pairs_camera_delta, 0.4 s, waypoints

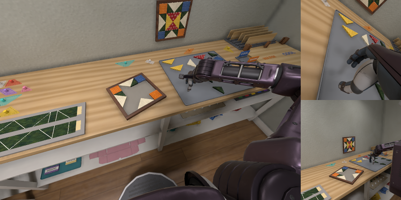R 198 -74 615, 0 62 79, 15 -78 61, 42, tips 13 12 104, 20 67 106, 6 67 105, -9 33 56, -18 33 50. Base. Head -17 52. Camera 517, 0 -62 -78

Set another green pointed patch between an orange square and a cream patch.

position x=+142 y=-23 z=+22 rotation rx=-0.3 ry=+16.5 rz=+20.3 grip=+1 thumb thumb_x=+0 thumb_y=+0 thumb_z=+0 index index_x=+0 index_y=+0 index_z=+0 middle middle_x=-1 middle_y=+0 middle_z=+1 ring ring_x=+0 ring_y=+0 ring_z=+0 little little_x=+0 little_y=+0 little_z=+0
